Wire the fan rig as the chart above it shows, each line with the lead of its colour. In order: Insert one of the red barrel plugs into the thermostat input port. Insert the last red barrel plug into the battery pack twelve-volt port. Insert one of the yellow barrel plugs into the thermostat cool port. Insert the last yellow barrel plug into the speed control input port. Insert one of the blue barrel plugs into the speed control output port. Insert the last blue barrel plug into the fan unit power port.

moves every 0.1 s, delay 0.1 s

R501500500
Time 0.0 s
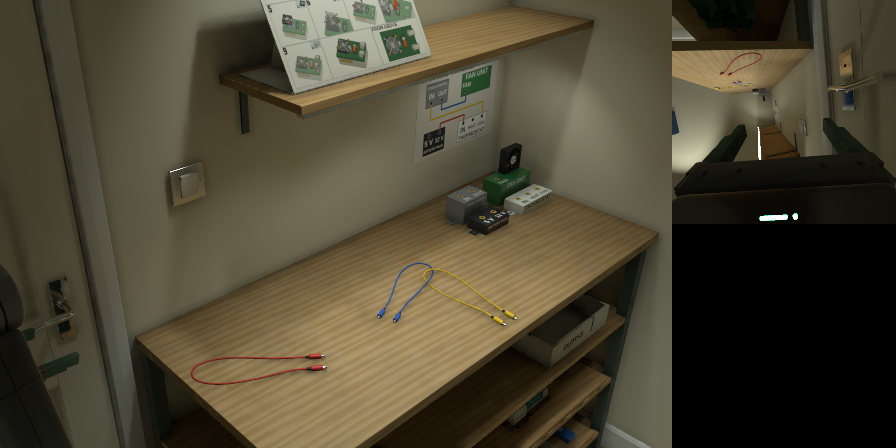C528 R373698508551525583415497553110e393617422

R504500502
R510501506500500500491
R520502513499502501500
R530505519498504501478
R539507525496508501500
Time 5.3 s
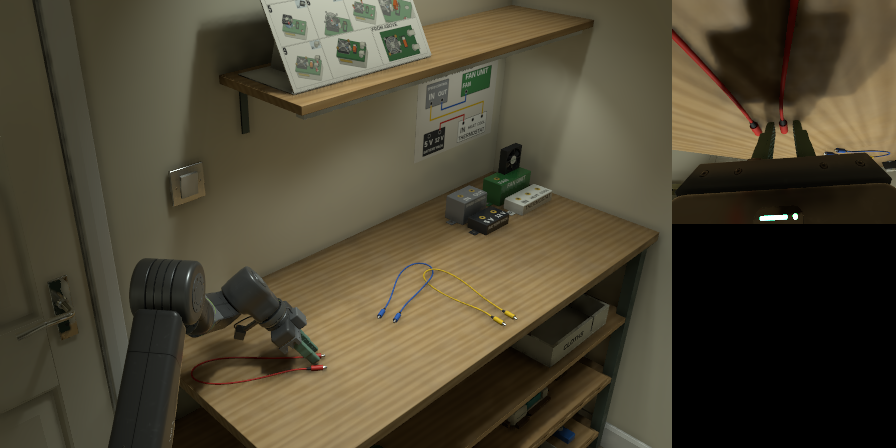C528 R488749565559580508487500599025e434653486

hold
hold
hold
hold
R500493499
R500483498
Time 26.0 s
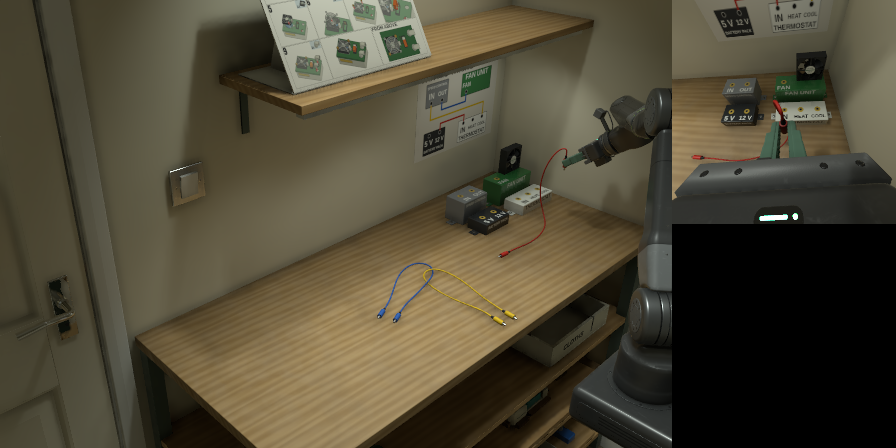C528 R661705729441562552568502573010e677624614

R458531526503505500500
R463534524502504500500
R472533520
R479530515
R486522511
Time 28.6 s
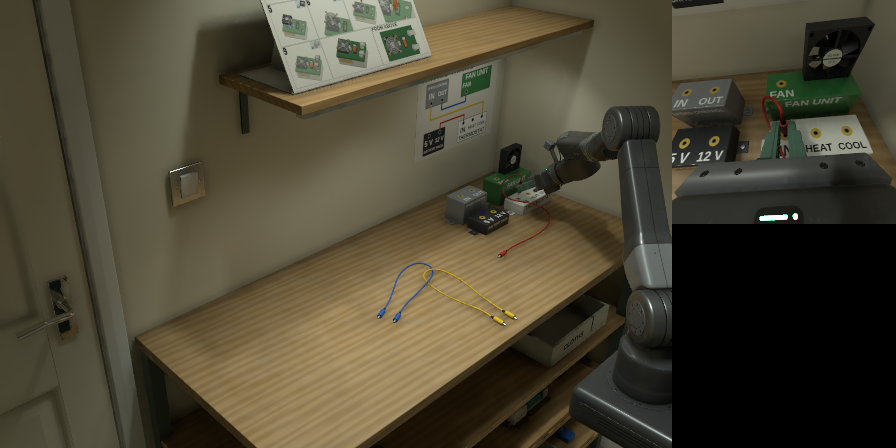C528 R638733747445560558573500569010e666642636

R500507499
R500507499
R500506498
R500505498
R500506498
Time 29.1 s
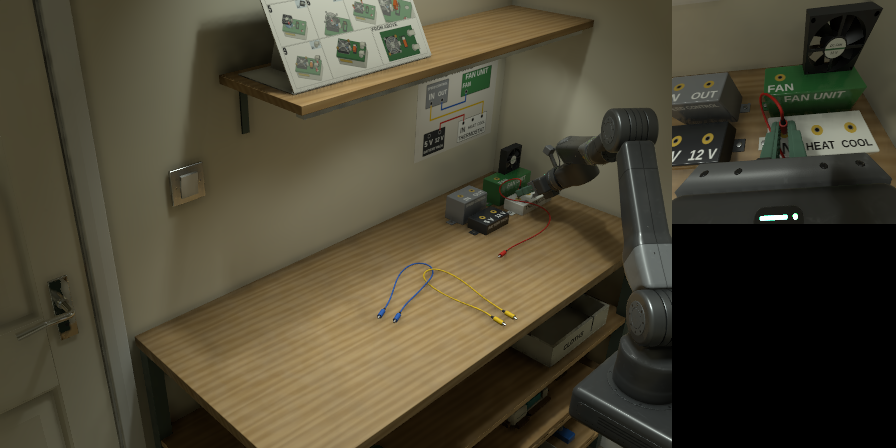C528 R638737747445560558573500569010e666643638

R500508498
R501510498
R501512498
R501513498
R500512498
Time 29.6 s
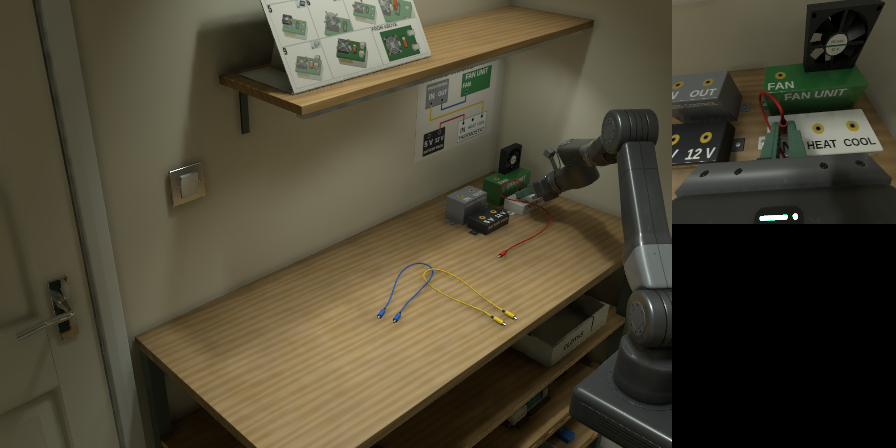C528 R638739747444558559573500569010e667644639

R500509498
R500506498
R500502499
R500499499
R500497499
hold
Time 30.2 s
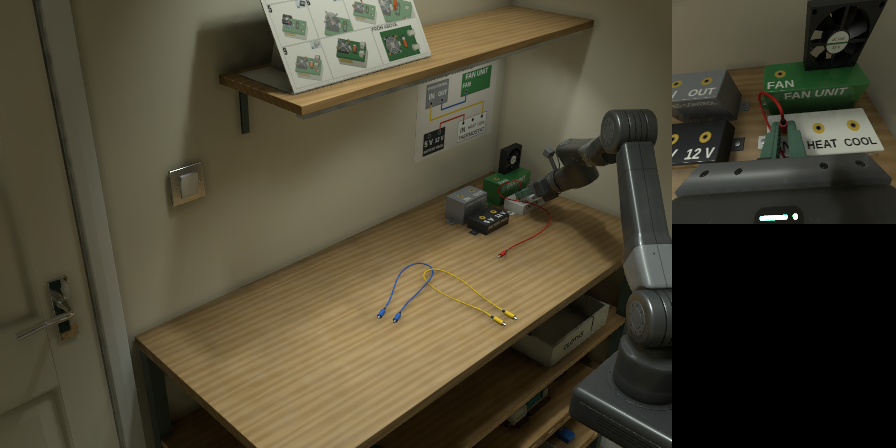C528 R638739747445560558573500569010e666644639

hold
R500497498500500500516
R500498498
hold
hold
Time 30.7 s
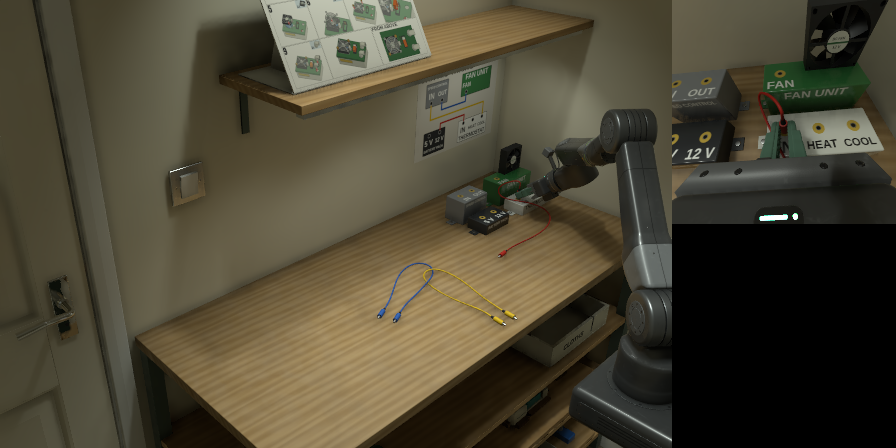C528 R638739747445560558573500569021e666644639

hold
R500500499
hold
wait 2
R503494495
R506488490
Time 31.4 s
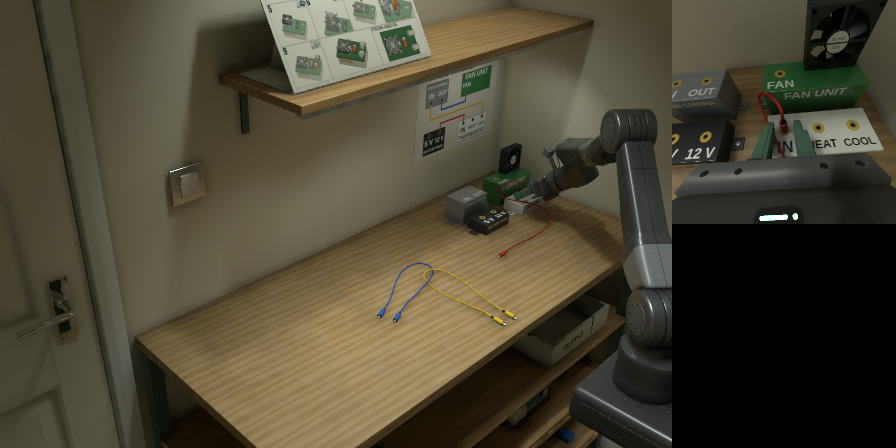C528 R638738747445560558573501569026e666643638

R511479483
R513473475499500501500
R510471466493501505500
R504474460484502509500
R496482463476504511500
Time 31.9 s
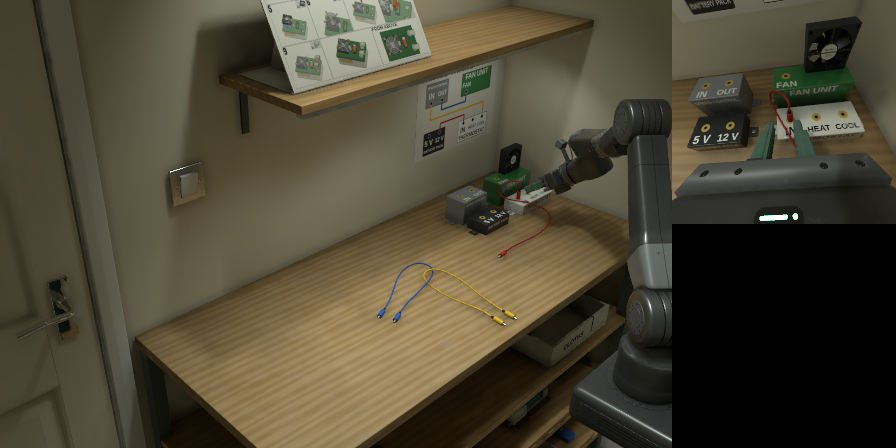C528 R643727736443561556573506568026e669634628

R490491468470506512500
R487497471467507511500
R486499472466508508500
R485501473466510505500
R484501474466511502500
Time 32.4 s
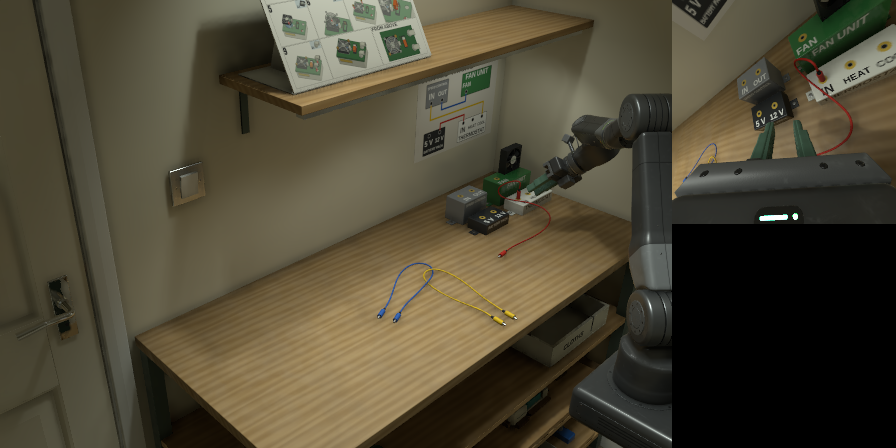C528 R638722717435573522575555536026e667630624

R485502473466511498500
R486502474467512495500
R487502475468513493500
R487503474469514491500
R488504475470515487500
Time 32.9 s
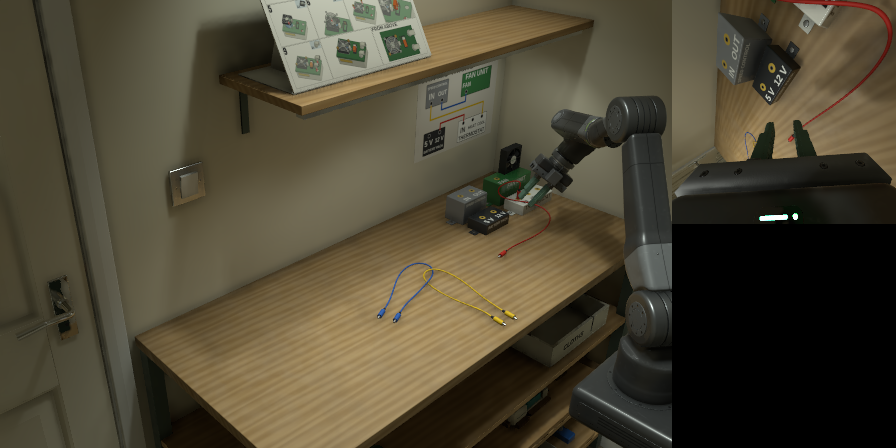C528 R631724705442581491581557485026e662633626

R488505476471515485500
R487507476474515483500
R487510475477514482500
R487513476483511486500
R488516480490507491500
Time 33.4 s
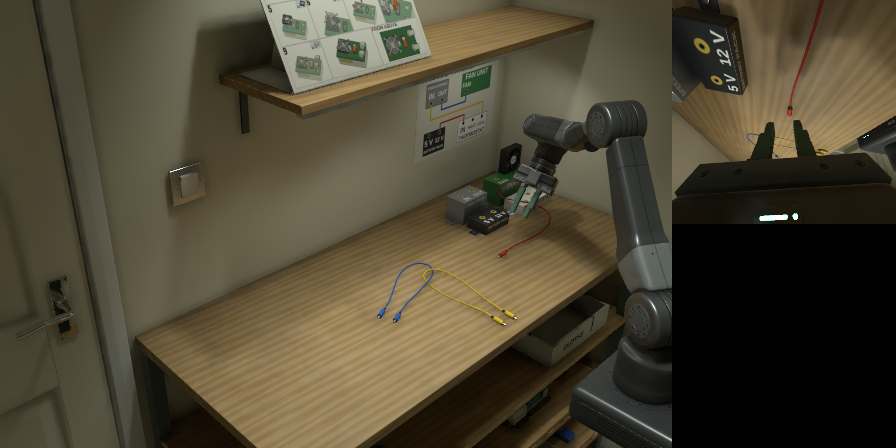C528 R624728691460583462580512442026e653637630

R491514485496503496500
R494510491499501499500
R497505495
hold
hold
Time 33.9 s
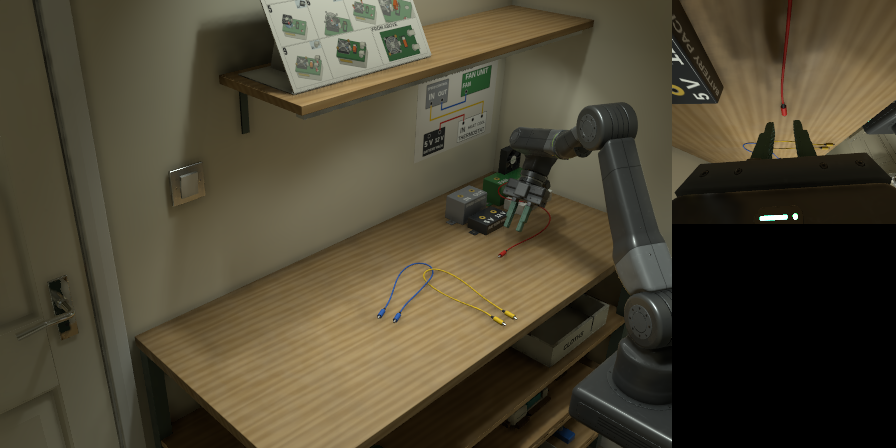C528 R620735685464583457577499436026e650638630

R500499499
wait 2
R498505496
R495511493
R493516490
R492519488500500501500
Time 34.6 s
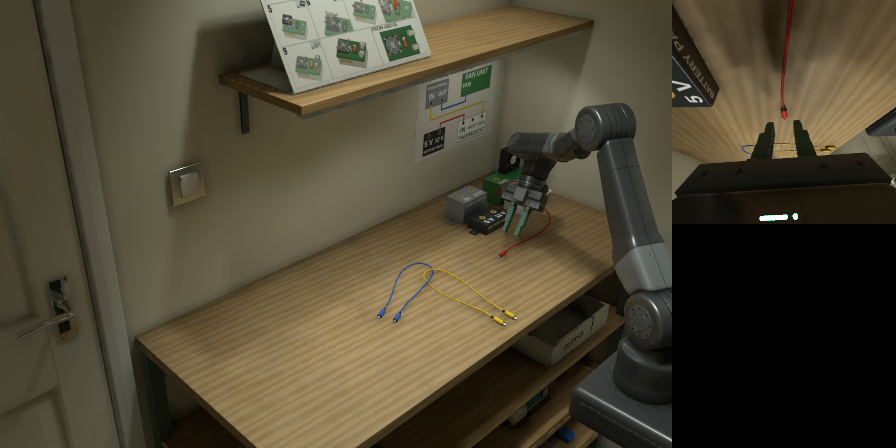C528 R618739682464583457577500436026e648639630

R491519488
R492517489
R494514491
R496510493
R497507495
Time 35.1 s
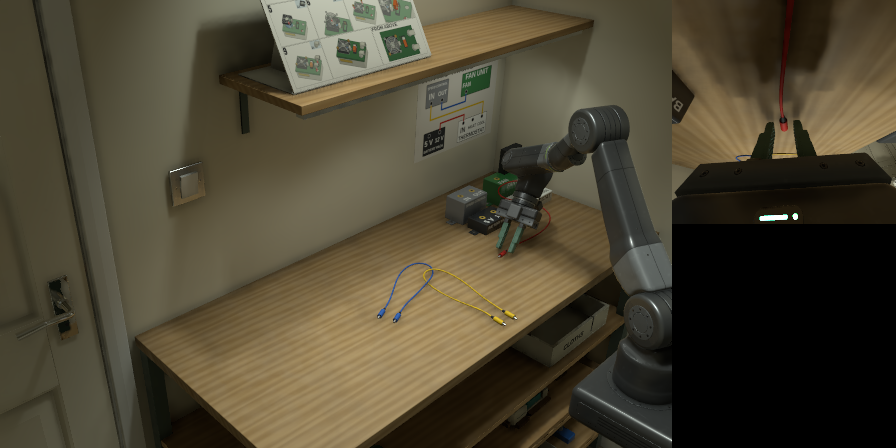C528 R614748677464582456577500436026e646640631

R498504497
hold
R499500498500500500474
hold
hold
hold
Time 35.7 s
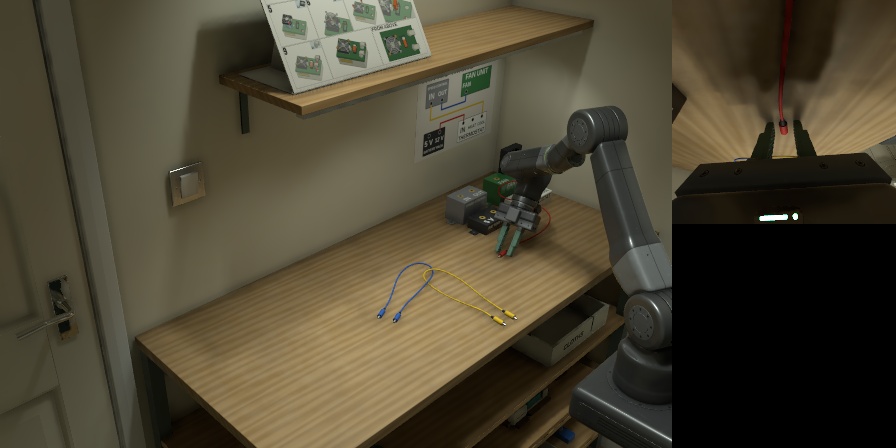C528 R614749677464582456577500436016e645641631

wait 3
R500500499
hold
hold
R500493499
R500484500501500500500
R500470502505497504500
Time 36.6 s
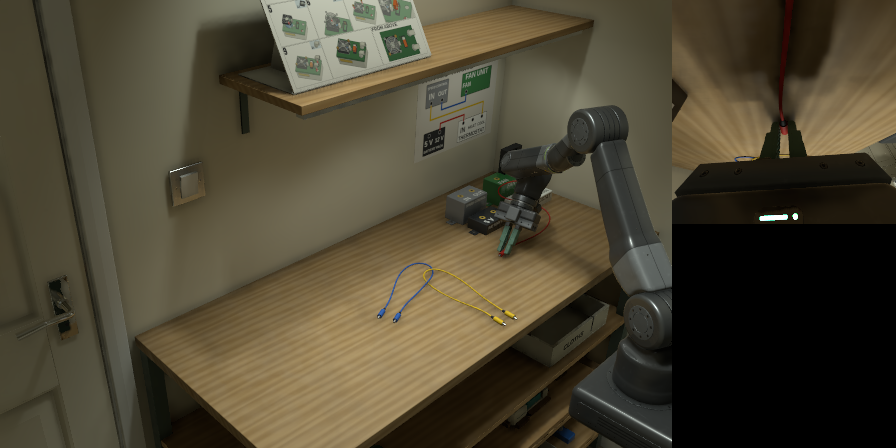C528 R613747677464582456577500436011e645640631

R500461504509494509500
R501462507517490514500
R501468510524486518500
R502472513528484518500
R502475516530484517500
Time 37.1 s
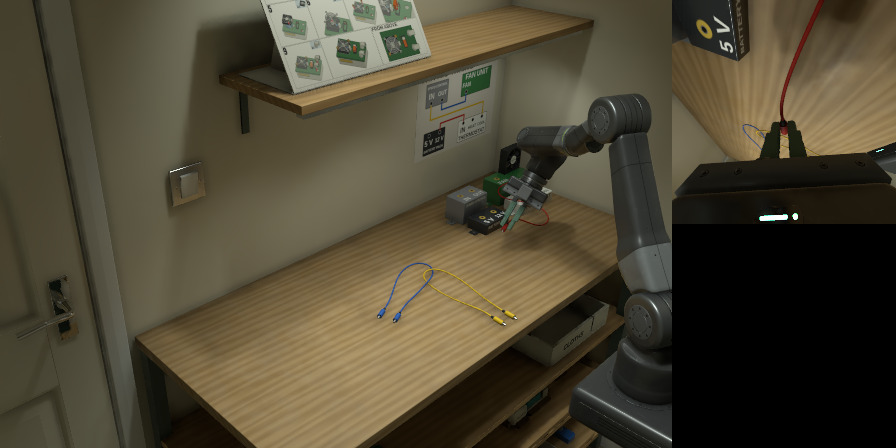C528 R614729681450583474583536457011e652630620

R504478520532485514500
R506481523534486511500
R508485525535487508500
R509486528535488505500
R510488529536489501500
